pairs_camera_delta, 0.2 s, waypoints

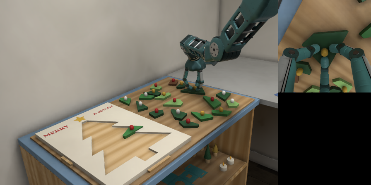R 276 -29 1395, 6 92 39, -58 35 -74, 24, tips 0 -21 153, 18 10 153, -18 10 152. Base. Camera 566, -6 -92 -39

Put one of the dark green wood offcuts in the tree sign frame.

position x=+0 y=+1 z=+0 rotation rx=+0.0 ry=-0.5 rz=-0.2 grip=-24 thumb thumb_x=+0 thumb_y=+9 thumb_z=+0 index index_x=-8 index_y=-5 index_z=+0 middle middle_x=+6 middle_y=-3 middle_z=+0 | base forward=+0 left=+0 turn_left=+0.0
